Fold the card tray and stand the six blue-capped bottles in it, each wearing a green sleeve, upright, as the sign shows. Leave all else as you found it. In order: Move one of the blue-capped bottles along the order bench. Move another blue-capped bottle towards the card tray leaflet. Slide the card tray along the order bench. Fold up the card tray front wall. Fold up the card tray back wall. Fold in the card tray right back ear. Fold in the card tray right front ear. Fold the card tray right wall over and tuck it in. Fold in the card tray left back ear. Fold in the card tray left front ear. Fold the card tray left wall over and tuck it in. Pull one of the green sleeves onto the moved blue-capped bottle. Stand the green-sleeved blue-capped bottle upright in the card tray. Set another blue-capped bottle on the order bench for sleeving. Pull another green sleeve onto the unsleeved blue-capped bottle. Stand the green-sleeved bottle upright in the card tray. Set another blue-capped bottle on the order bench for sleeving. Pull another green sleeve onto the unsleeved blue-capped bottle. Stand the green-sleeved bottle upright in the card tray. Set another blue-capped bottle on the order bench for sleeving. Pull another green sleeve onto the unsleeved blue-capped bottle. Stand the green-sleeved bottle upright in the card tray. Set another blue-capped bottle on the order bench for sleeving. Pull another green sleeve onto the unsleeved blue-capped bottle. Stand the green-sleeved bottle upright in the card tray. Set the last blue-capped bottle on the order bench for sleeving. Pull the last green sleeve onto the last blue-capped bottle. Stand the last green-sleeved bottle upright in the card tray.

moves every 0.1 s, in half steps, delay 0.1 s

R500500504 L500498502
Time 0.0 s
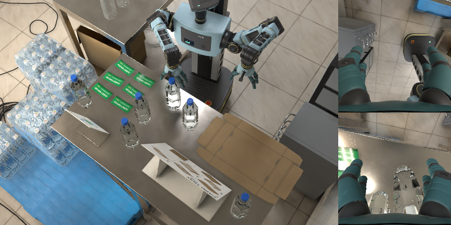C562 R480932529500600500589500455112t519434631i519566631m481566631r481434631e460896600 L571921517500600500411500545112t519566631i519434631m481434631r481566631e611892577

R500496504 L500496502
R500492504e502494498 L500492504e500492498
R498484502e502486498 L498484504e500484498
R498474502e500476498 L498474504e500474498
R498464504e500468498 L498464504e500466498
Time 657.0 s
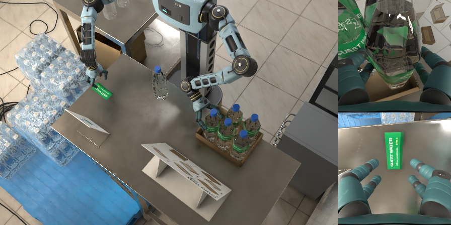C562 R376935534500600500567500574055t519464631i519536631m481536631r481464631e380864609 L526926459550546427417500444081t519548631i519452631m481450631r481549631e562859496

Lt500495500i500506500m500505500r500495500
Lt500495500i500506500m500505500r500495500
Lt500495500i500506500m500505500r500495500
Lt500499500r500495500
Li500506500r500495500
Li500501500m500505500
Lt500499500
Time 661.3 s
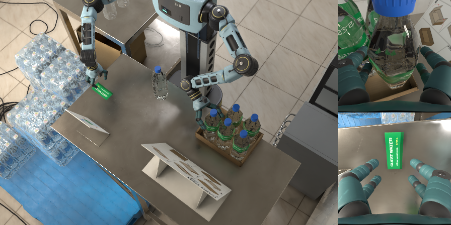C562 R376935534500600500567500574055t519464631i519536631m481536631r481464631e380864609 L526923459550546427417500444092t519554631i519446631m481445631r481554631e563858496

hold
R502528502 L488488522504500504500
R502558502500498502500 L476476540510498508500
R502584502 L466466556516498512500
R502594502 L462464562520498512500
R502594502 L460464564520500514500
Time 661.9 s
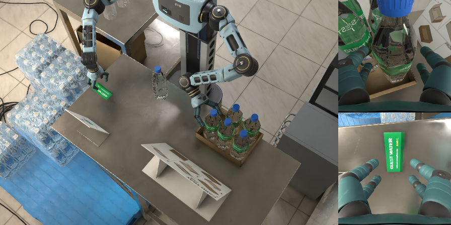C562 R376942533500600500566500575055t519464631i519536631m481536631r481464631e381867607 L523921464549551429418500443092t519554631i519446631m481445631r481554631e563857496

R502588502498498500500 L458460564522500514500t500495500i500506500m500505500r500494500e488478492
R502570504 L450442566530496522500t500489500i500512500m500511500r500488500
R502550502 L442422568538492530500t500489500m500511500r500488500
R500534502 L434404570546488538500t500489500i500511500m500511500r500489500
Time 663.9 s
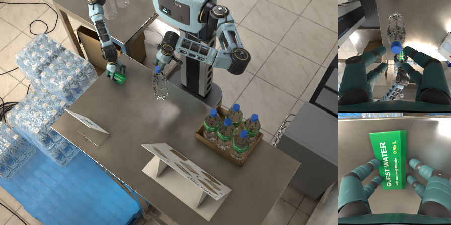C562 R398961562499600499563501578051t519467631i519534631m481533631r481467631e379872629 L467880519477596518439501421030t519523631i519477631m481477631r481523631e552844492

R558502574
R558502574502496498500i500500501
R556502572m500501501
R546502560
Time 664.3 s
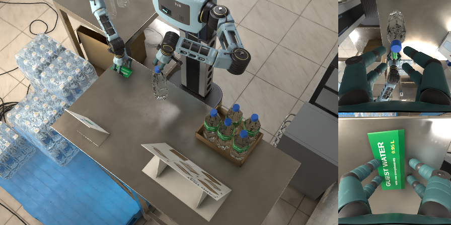C562 R406961571499600499562501579050t519467631i519534631m481533631r481467631e379872635 L467880519476595519439501421030t519523631i519477631m481477631r481523631e553844492

R534502544500504500500
R520502526500530500500i500502500
R510502514500558500500t500500501
R504502506500582500500m500501500e502504504
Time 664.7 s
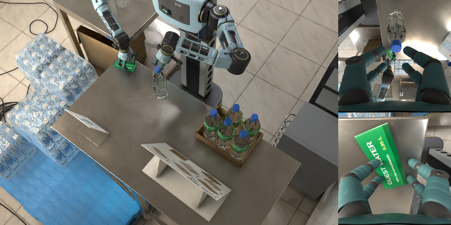C562 R412961579500600500564500577049t519467631i519532631m481533631r481467631e379872639 L467880520476595519439501421030t519523631i519477631m481477631r481523631e553844492

R502502502500594500500
R502502502500598500500
R502502500500600500500i500499500
R500502502500602500500m500500499
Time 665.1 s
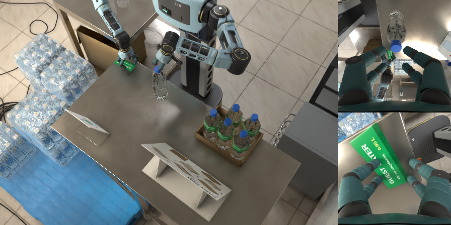C562 R412961580500600500593500536051t519467631i519534631m481534631r481467631e380873641 L467880520476595519439501421030t519523631i519477631m481477631r481523631e553844492

R500502502500602500500m500499499
R500502502500602500500
R500502502500602500500t500500499
R500502502500602500500
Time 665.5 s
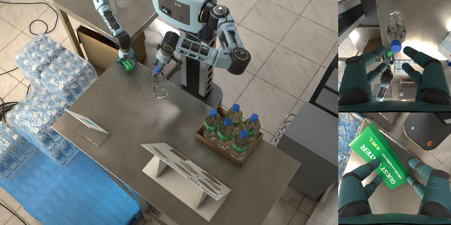C562 R412961580500600500599500483050t519467631i519533631m481533631r481467631e381875642 L467880520476595519439501421030t519523631i519477631m481477631r481523631e553844492

R502502498500596500500
R518502488500572500500
R534502474t500500501i500501500m500500501e504522466
R550500462
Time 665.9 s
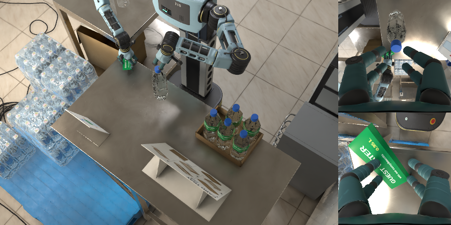C562 R413961579500600501580500440048t519467630i519531631m481533630r481467631e382877641 L467880520476595519439501421030t519523631i519477631m481477631r481523631e552844492

R556500456500508500500i500503500
R558502456t500501500i500501500m500501500
R558502456m500502500
R560502456
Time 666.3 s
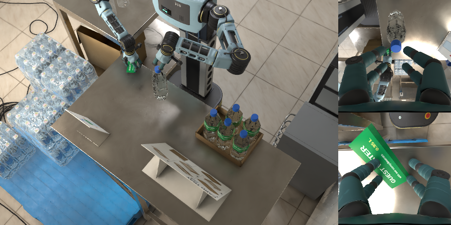C562 R420961574500600501577500436051t519466631i519533631m481532631r481467631e382880635 L467880519476595519439501421030t519523631i519477631m481477631r481523631e552844492

R560502456
R560502456500502500500
R558502458
R544502470m500502501
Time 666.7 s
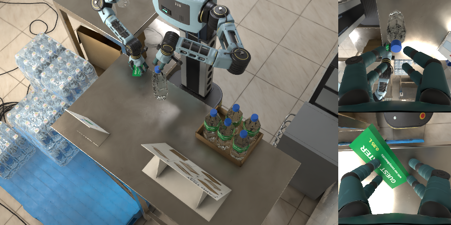C562 R430961566500600501576500435050t519467631i519533631m481532631r481467631e386887624 L467880520476595519439501421030t519523631i519477631m481477631r481523631e552844492

R526498482t500498500i500502500m500505501r500498500
R512480494
R502460500m500505500
R500442502m500501500
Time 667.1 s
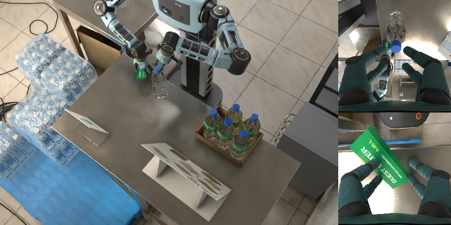C562 R435960563500600501576500435052t519466631i519534631m481535632r481466631e388888621 L467880519476595519439501421030t519523631i519477631m481477631r481523631e553844492

R502434502500494500500t500505500i500495500m500496499r500505500
R506442508500464500500
R510454514500428500500t500505500i500495500m500495500
R512464520500400500500t500503500i500496500m500495500r500503500e482466490
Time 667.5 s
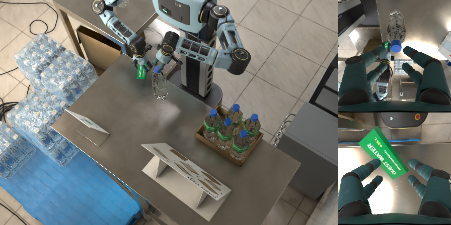C562 R435951563500600500579500438047t519469631i519532631m481534631r481469631e386885621 L467880520476595519439501421030t519523631i519477631m481477631r481523631e553844492

R514468524500386500500m500495500e482464488
R514470524500382500500t500503499i500496499r500504499e482464488
R514470524500380500500t500507498i500490498m500491498r500511498e486466488
R516472524500380500500t500500501i500500501m500499500r500500501e486466490
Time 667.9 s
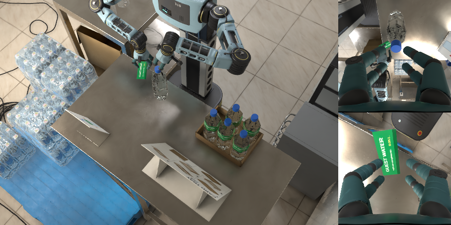C562 R437946566500600500599500489040t519472631i519528631m481529631r481472631e383880620 L467880519476595519439501421030t519523631i519477631m481477631r481523631e553844492

R516470524500378500500t500498501i500502501r500498501
R516470524500378500500
R514472524500384500500
R510480518502414502500
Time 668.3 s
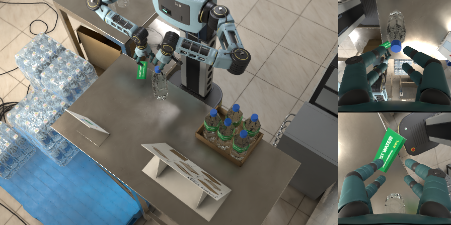C562 R439941570500600500581500558039t519472631i519527631m481528631r481473631e381874618 L467880519476595519439501421030t519523631i519477631m481477631r481523631e553844492

Ri500501500r500499500
hold
R502498502500494500500
hold
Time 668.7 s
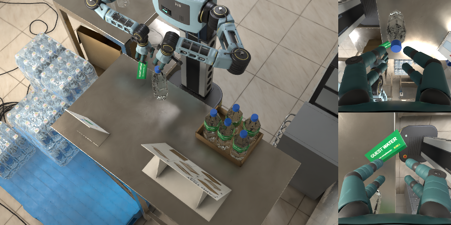C562 R440939572499600500561500579039t519472631i519528631m481528631r481472631e380872617 L467880519476595519439501421030t519523631i519477631m481477631r481523631e553844492

hold
hold
hold
hold
hold
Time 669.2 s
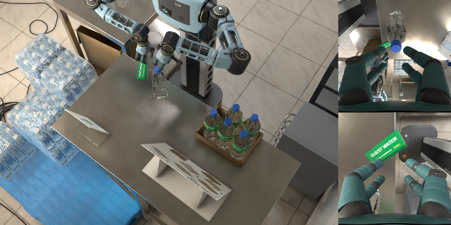C562 R440939571500600500561500579040t519472631i519528631m481528631r481472631e380872617 L467880519476595519439501421030t519523631i519477631m481477631r481523631e553844492

hold
hold
hold
hold
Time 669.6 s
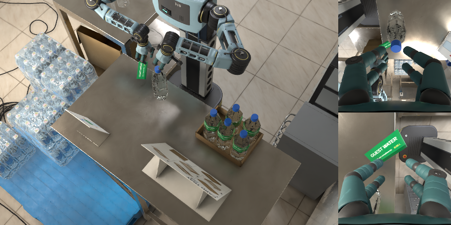C562 R440939571500600500561500579040t519472631i519528631m481528631r481472631e380872617 L467880519476595519439501421030t519523631i519477631m481477631r481523631e553844492

hold
hold
hold
hold
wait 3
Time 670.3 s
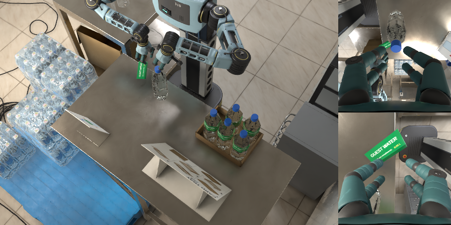C562 R440939571500600500561500579040t519472631i519528631m481528631r481472631e380872617 L467880519476595519439501421030t519523631i519477631m481477631r481523631e553844492

hold
hold
R490518496500536500500t500498500i500502500m500502500r500498500
R480538488500572500500t500491500i500509500m500509500r500491500
R472554482500604500500
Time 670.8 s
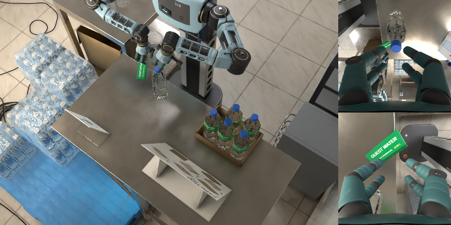C562 R439941571500600500571500570045t519469631i519530631m481530631r481470631e381874618 L467880519476595519439501421030t519523631i519477631m481477631r481523631e553844492

R468562478500616500500
R466564478500620500500
R468564478498616500500
R476562486498586500500
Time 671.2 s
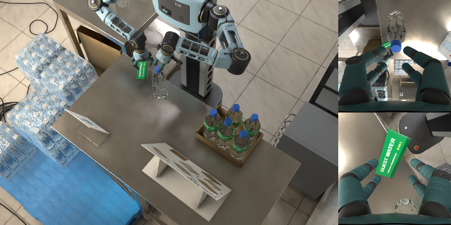C562 R434951567500600501599500515057t519463631i519536631m481536631r481464631e383880621 L467880519476595519439501421030t519523631i519477631m481477631r481523631e553844492

R486558492
R494546498
R498532500
R502522502500502502500
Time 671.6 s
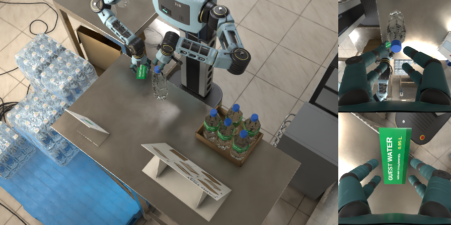C562 R432958566500600500600500494057t519463631i519536631m481537631r481464631e384883622 L467880519476595519439501421030t519523631i519477631m481477631r481523631e553844492

R502518502i500499500m500499500r500501500
Rt500507499i500489499m500489499r500511499
Rt500504500i500497500m500497500r500503500
Rt500510499i500485498m500485498r500515498
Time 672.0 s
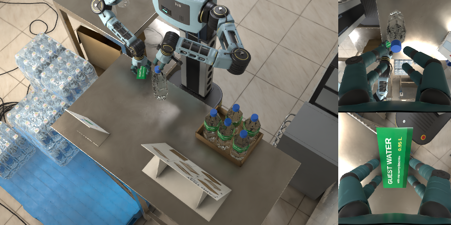C562 R432961566500600500600500493049t519467631i519532631m481532631r481468631e385884621 L467880519476595519439501421030t519523631i519477631m481477631r481523631e553844492

R500502502500504500500t500499500i500502500m500502500r500498500
R498502500500518500500
R496500498500536500500i500508501
R496500496500550500500i500507501m500505501e502504502
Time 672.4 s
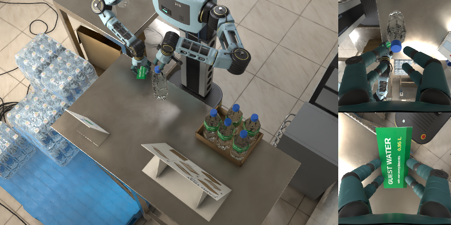C562 R432961566500600501599500489046t519468631i519530631m481530630r481470631e385884621 L467880520476595519439501421030t519523631i519477631m481477631r481523631e553844492

R496500494500558500500r500497501
R496500494500560500500r500499500
R496502494500562500500
R494502494500562500500
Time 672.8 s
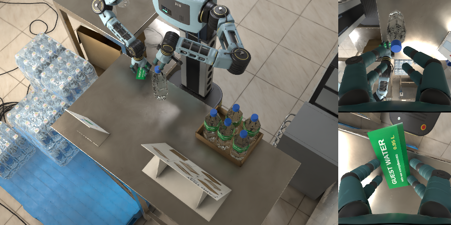C562 R431961565500600501592500461052t519467631i519535631m481534631r481467631e386885622 L467880520476595519439501421030t519523631i519477631m481477631r481523631e553844492

R496502494500560500500
R500502492500544502500i500499500
R508502490
R514502488500512502500
